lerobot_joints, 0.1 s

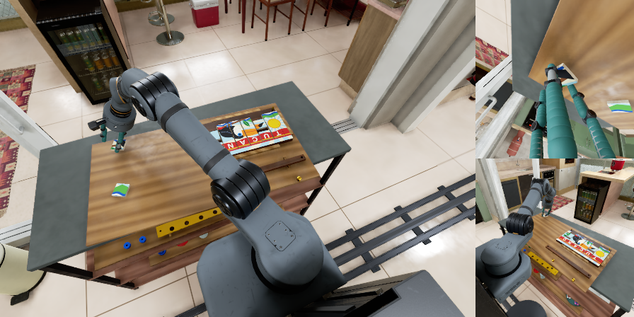R joints -18 -6 63 60 22 45 11, 717 376 69, 21 46 -86, -33 -80 -50, 58. Torso joints 824. Base. Camera 6 141 767, 52 -22 -82, -39 -92 0
{"j1.pos": -17.5, "j2.pos": -5.7, "j3.pos": 62.9, "j4.pos": 60.2, "j5.pos": 21.6, "j6.pos": 44.8, "j7.pos": 11.2, "grip.pos": 45, "t1.pos": 824.4, "forward.pos": 0.0, "left.pos": 0.0, "turn_left.pos": 0.0}

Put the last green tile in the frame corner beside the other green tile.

{"j1.pos": -13.3, "j2.pos": -6.3, "j3.pos": 58.0, "j4.pos": 65.8, "j5.pos": 21.5, "j6.pos": 48.0, "j7.pos": 4.4, "grip.pos": 40, "t1.pos": 824.4, "forward.pos": 0.0, "left.pos": 0.0, "turn_left.pos": 0.0}
